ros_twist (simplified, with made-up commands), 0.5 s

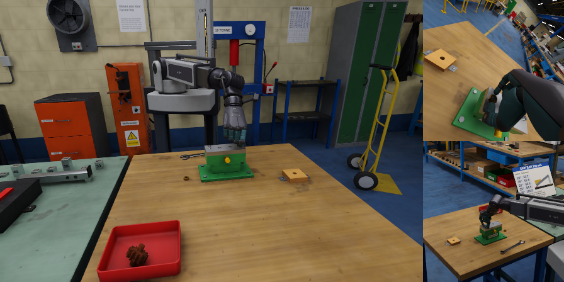R 564 390 96, -1 -1 -100, 98 18 -1, 5, tips 18 29 104, 18 65 105, 7 33 78, -8 28 70, -17 31 61. Base. Camera 1295 414 394, -92 -15 -36, -15 99 -2

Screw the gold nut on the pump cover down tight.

twist: {linear: {x: 0.003, y: 0.007, z: -0.001}, angular: {x: 0.00, y: 0.01, z: 2.05}}
gripper: {position: 0.006}
thumb: {thumb_x: 0.000, thumb_y: 0.000, thumb_z: 0.000}
index: {index_x: 0.000, index_y: 0.000, index_z: 0.000}
middle: {middle_x: -0.001, middle_y: 0.003, middle_z: 0.006}
ring: {ring_x: 0.000, ring_y: 0.004, ring_z: 0.009}
little: {little_x: 0.000, little_y: 0.001, little_z: 0.010}
cmd_vel: {linear: {x: 0.000, y: 0.000}, angular: {z: 0.000}}
